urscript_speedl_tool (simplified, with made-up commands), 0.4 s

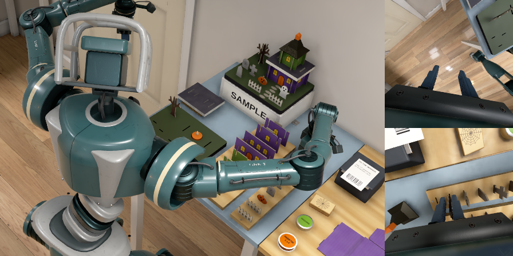R 491 1271 1149, 0 100 0, -69 0 -72, 15. L -128 1122 1506, 0 100 -1, -1 -1 -100, 48. Base. Camera 1320, 6 71 70, 100 -9 0

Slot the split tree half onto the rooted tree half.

right: speedl(in_tool([0.000, 0.000, -0.001, 0.00, 0.00, 0.00]), a=5)
right: rq_move(255)
left: speedl(in_tool([0.000, 0.000, 0.000, 0.00, 0.00, 0.00]), a=5)
left: rq_move(145)
set_base([0.000, 0.000, 0.000])
